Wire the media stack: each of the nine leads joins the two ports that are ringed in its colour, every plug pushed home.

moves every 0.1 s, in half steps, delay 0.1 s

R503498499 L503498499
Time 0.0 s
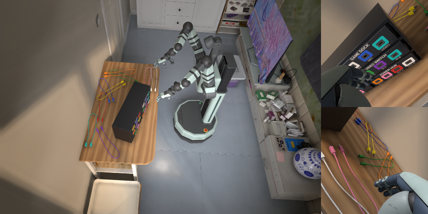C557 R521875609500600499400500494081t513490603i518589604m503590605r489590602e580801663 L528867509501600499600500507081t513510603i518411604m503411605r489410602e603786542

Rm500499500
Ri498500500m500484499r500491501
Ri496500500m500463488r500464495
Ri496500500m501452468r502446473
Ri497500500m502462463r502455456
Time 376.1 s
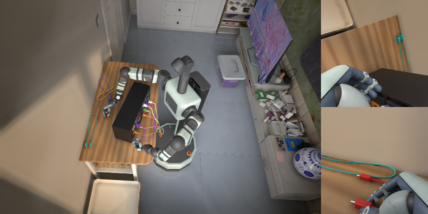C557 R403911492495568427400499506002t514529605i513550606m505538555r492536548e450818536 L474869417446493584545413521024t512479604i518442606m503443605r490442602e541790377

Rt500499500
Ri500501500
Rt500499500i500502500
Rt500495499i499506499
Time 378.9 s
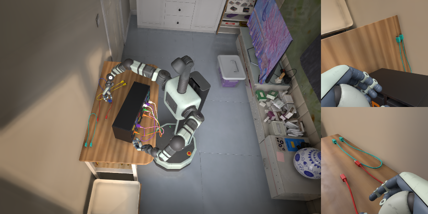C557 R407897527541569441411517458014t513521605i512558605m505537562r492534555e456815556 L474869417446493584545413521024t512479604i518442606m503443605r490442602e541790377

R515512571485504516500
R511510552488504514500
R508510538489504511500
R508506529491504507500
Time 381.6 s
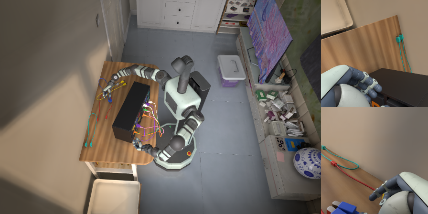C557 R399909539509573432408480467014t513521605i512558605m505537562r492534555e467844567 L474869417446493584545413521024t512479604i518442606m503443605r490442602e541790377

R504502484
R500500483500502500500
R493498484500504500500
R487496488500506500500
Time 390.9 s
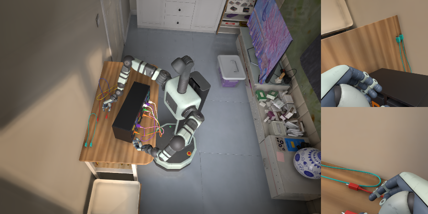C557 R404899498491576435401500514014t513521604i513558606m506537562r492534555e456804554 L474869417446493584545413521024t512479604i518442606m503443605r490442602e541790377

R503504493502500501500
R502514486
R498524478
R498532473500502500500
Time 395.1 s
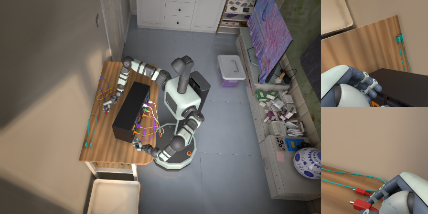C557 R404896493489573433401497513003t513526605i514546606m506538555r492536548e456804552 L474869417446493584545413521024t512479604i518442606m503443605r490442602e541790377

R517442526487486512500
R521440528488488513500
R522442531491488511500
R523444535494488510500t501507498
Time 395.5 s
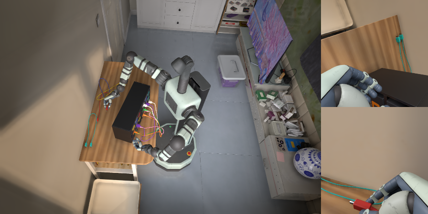C557 R408882499490565425401488503003t513526605i514546606m506538555r492536548e464800566 L474869417446493584545413521024t512479604i518442606m503443605r490442602e541790377

R520444536496490509500
R511446532500492504500
R501452529504494500500
R484460519509500493500
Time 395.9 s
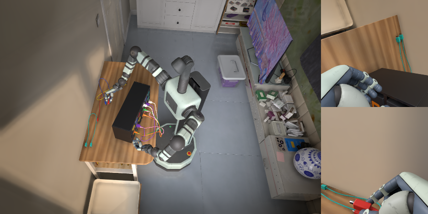C557 R411871507492564423402483496003t513526604i514546606m506538555r492536548e470790569 L474869417446493584545413521024t512479604i518442606m503443605r490442602e541790377

R468472509513504488500
R459484501515506484500
R457492494513508484500
R469498492510508487500
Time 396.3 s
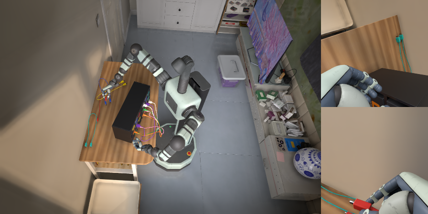C557 R405866509496570429400491497003t513526604i514546606m506538555r492536548e470783563 L474869417446493584545413521024t512479604i518442606m503443605r490442602e541790377

R481500493507504492500
R493500497503502497500
hold
hold
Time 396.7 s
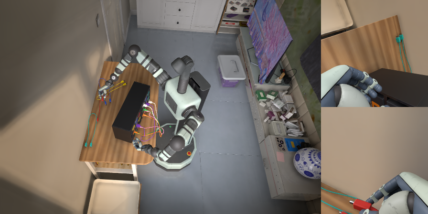C557 R400867507498574433400498500003t513526604i514546606m506538555r492536548e468781558 L474869417446493584545413521024t512479604i518442606m503443605r490442602e541790377

hold
R507504494500498500500
R511514489498496499500
R516528481494494498500
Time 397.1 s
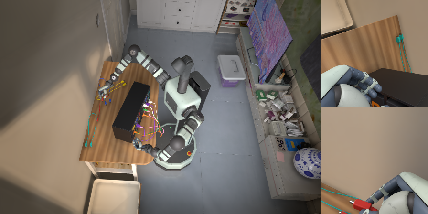C557 R400868507499574433400498500003t513526604i514546606m506538555r492536548e467782558 L474869417446493584545413521024t512479604i518442606m503443605r490442602e541790377

R519538475493492497500
R522548472492492499500
R521552470492492499500
R519552473494494500500
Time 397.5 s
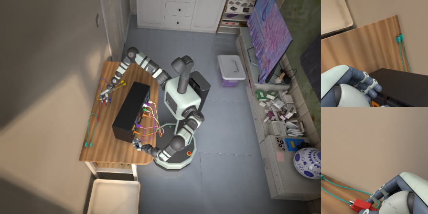C557 R404875502503571429400500495003t513526604i514546606m506538555r492536548e464789558 L474869417446493584545413521024t512479604i518442606m503443605r490442602e541790377

R517554474493496501500
R512556475494498500500
R509556478494500498500
R502556479497504497500
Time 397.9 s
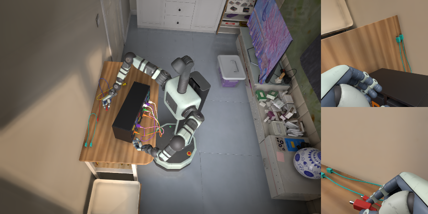C557 R407888496506567426400500491003t513526604i514546606m506538555r492536548e458800557 L474869417446493584545413521024t512479604i518442606m503443605r490442602e541790377

R497558480501510496500
R492554482505514493500
R491552485506516491500
R491542490505514493500
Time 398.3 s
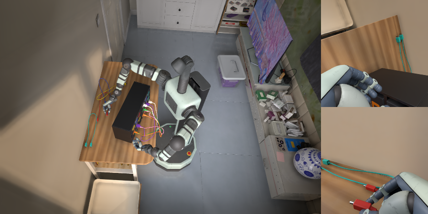C557 R405901492504567426400504498003t513526604i514546606m506538555r492536548e454810551 L474869417446493584545413521024t512479604i518442606m503443605r490442602e541790377

R494534493504512495500
R497524497
R500518500
R504512501
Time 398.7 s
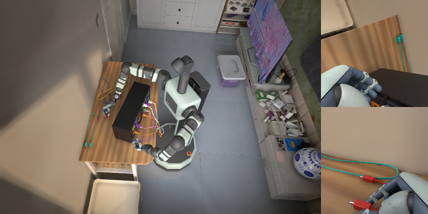C557 R403909490501569427400508506003t513526604i514546606m506538555r492536548e452815546 L474869417446493584545413521024t512479604i518442606m503443605r490442602e541790377

R504506500
hold
R500498500
hold
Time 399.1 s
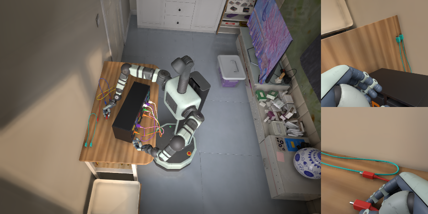C557 R404911490501569427400508506003t513526604i514546606m506538555r492536548e452817545 L474869417446493584545413521024t512479604i518442606m503443605r490442602e541790377

hold
R503492499
R503484499
R499474502
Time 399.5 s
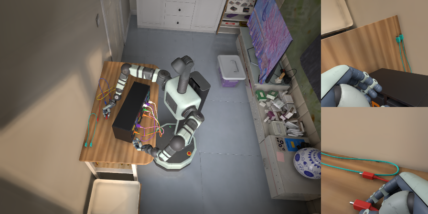C557 R403910490501569427400508506003t513526604i514546606m506538555r492536548e452816545 L474869417446493584545413521024t512479604i518442606m503443605r490442602e541790377

R495468502497502501500
R486464503495504502500
R477466504494506504500
R465474501496510505500
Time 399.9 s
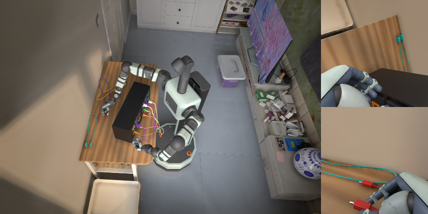C557 R401903490499567426401507508003t513526604i514546606m506538555r492536548e453812548 L474869417446493584545413521024t512479604i518442606m503443605r490442602e541790377

R458484498497512503500
R462500498499512502500
R468510498500512500500
R484520498500508500500
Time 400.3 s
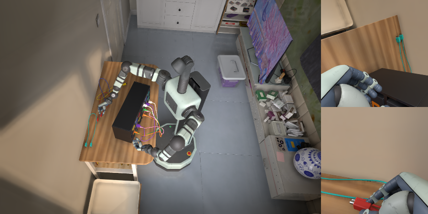C557 R393901490492565425401505515003t513526604i514546606m506538555r492536548e452813546 L474869417446493584545413521024t512479604i518442606m503443605r490442602e541790377

R500522496
R514522497503500499500
R523518496506498496500
R527514496506498496500
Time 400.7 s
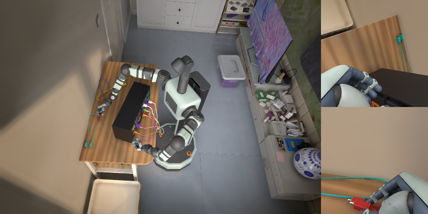C557 R391906490490566426402506519003t513526604i514546606m506538555r492536548e451816543 L474869417446493584545413521024t512479604i518442606m503443605r490442602e541790377

R525510497503498497500
R520510497503498499500
R516510498
R512508496
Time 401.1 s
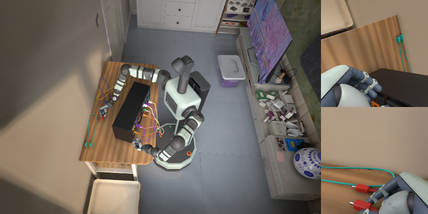C557 R396909489493569428402508517003t513526604i514546606m506538555r492536548e451816542 L474869417446493584545413521024t512479604i518442606m503443605r490442602e541790377

R510504497
Rt502507498i501494498
hold
hold
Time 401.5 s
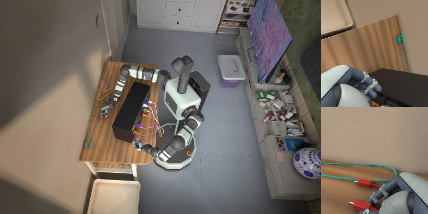C557 R398911488493569428402507517003t513526604i514546606m506538555r492536548e451817542 L474869417446493584545413521024t512479604i518442606m503443605r490442602e541790377

Rt500504499i500496499
Rt499500500i500499500
Rt499499500i500500499
Rt500499500i500500499
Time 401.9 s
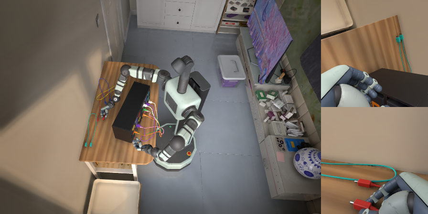C557 R398911488493569428402507517004t513526604i513548606m506538555r492536548e451817542 L474869417446493584545413521024t512479604i518442606m503443605r490442602e541790377

R502498501t500499500i500501500
Rt500499500i500502500
Rt500495500i499505500
Rt500492500i499510500m500500502r500499503
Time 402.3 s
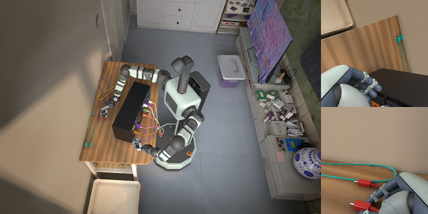C557 R398911488493569428402507517006t513524605i513549606m506538555r492536548e451817542 L474869417446493584545413521024t512479604i518442606m503443605r490442602e541790377

Rt500494500i499509500m500498504r500499504
Rt500498500r500499505
Rt500501500m500500503r500499504
Rt500502500i500502500m500500502r500499503
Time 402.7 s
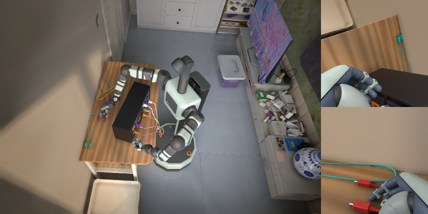C557 R398911488493569428402507517016t513518605i513557605m506536558r492534552e451817542 L474869417446493584545413521024t512479604i518442606m503443605r490442602e541790377

Rt500502500
Rm500500502r500500501
hold
Rm500500502
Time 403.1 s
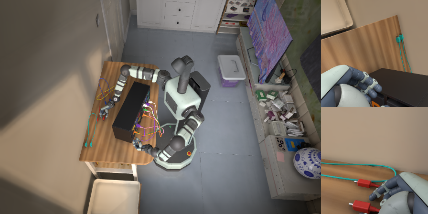C557 R398911488493569428402507517015t513520605i513558605m506536561r492534555e451817542 L474869417446493584545413521024t512479604i518442606m503443605r490442602e541790377

R502496501
R502490501
R502482505501498498500
R503472510i500499500
R501464520501492498500
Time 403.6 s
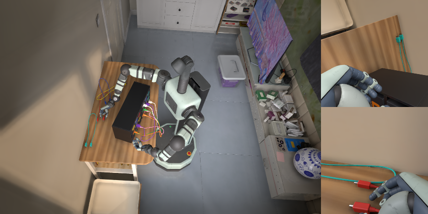C557 R398909489494569428402508517015t513520605i513559605m506536562r492534555e451815543 L474869417446493584545413521024t512479604i518442606m503443605r490442602e541790377

R499458534504484495500
R496460552507476494500
R494464569507468492500
R493472581507466492500
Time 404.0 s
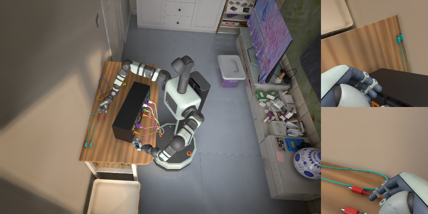C557 R397901496503571430401511506014t513520605i513558605m506536562r492534555e454808549 L474869417446493584545413521024t512479604i518442606m503443605r490442602e541790377

R492478589504466495500
R491488591497470501500
R491502591491478507500
R492508583487484510500
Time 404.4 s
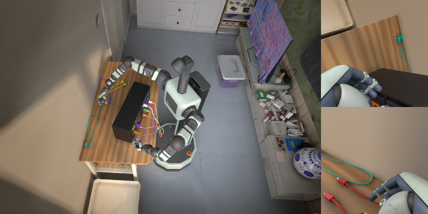C557 R396897515522573435403513482014t513520605i513558605m506536562r492534555e457810557 L474869417446493584545413521024t512479604i518442606m503443605r490442602e541790377

R495508567485490511500
R497508550485496509500
R499508539488498508500e524574521
R501506530493500506500
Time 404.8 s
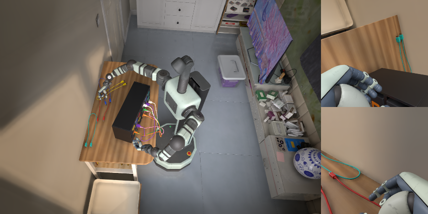C557 R394899531523567430404504473014t513520605i513558605m506536562r492534555e461828565 L474869417446493584545413521024t512479604i518442606m503443605r490442602e541790377

R501500520
R503498503497500501500
hold
hold
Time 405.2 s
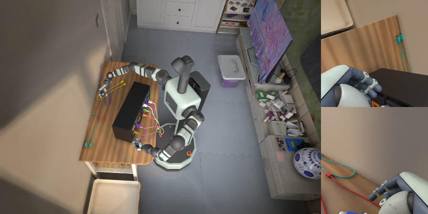C557 R393900535521566427404500472014t513520605i513558605m506536562r492534555e464836567 L474869417446493584545413521024t512479604i518442606m503443605r490442602e541790377

hold
hold
R503496497
R504494495
hold
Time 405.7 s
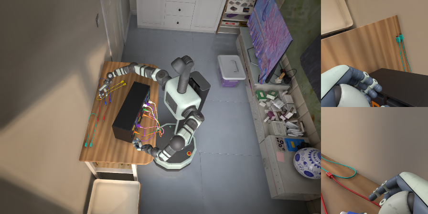C557 R393900535521565427404500472014t513520605i513558605m506536562r492534555e464835567 L474869417446493584545413521024t512479604i518442606m503443605r490442602e541790377

hold
hold
R506504491
R509512484
R511520478
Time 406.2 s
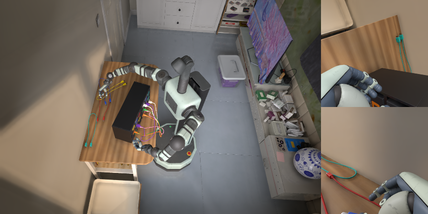C557 R394901534521565427404500472014t513520605i513558605m506536562r492534555e464835567 L474869417446493584545413521024t512479604i518442606m503443605r490442602e541790377

R513528477502498501500
R511530483
R506526490
R503520497
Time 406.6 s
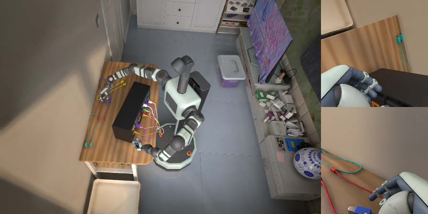C557 R395907530522566428404500471014t513520605i513558605m506536562r492534555e463838565 L474869417446493584545413521024t512479604i518442606m503443605r490442602e541790377

R505514498
R504508500
R503504499
hold
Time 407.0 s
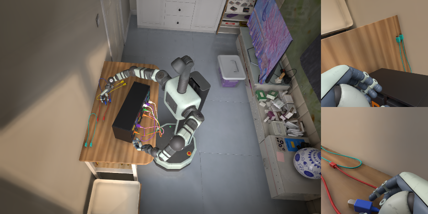C557 R395910530522566428404500471014t513520605i513558605m506536562r492534555e464843563 L474869417446493584545413521024t512479604i518442606m503443605r490442602e541790377

hold
hold
R503500499t500504500i500496500
R503502499t500505500i500494500
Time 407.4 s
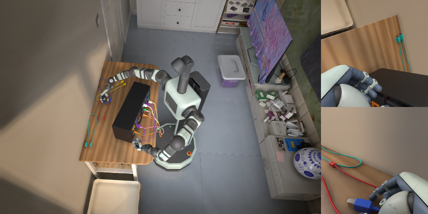C557 R395911530522566428404500472014t513520605i513558605m506536562r492534555e464844563 L474869417446493584545413521024t512479604i518442606m503443605r490442602e541790377

Rt500505500
R505500498500502500500t499505500i500494500
Rt500505500i501494500
R504500500500500500500i501493500
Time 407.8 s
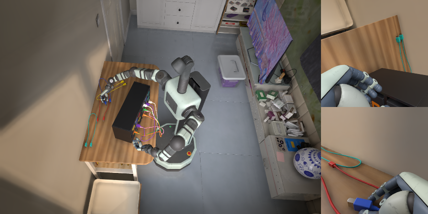C557 R395911530521566428404500472006t513526605i513552606m506536562r492534555e464844563 L474869417446493584545413521024t512479604i518442606m503443605r490442602e541790377

R503500499i500496500
Rt500507498i501491497
Rt500514496i502485495m500500498r500500498
Rt501519494i503481493m500500497
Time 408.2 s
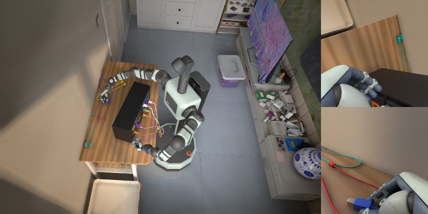C557 R395911530521566428404500472003t513527605i513549606m506536562r492534555e464845563 L474869417446493584545413521024t512479604i518442606m503443605r490442602e541790377

R504496500t501518494i503482493r500500497
R504492500m500500497
R503482499t501516495i503484494m500500497r500500498
R501470496t500511497i502489496r500500498
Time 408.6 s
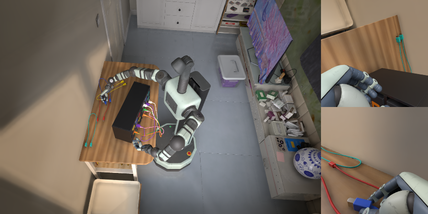C557 R395911530521566428404500472002t513528605i513549606m506536559r492534552e464844563 L474869417446493584545413521024t512479604i518442606m503443605r490442602e541790377

R503458499t500510497i501490497m500500497r500500498
R504452500i501490497r500500498
R503458499r500501498
R503472499m500501499
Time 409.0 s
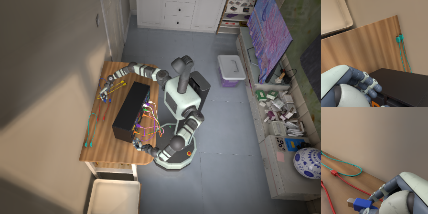C557 R395902529521566427404500472003t513527605i513549606m506536555r492534550e462833566 L474869417446493584545413521024t512479604i518442606m503443605r490442602e541790377

R504486501
hold
R503496499
hold
R504496495
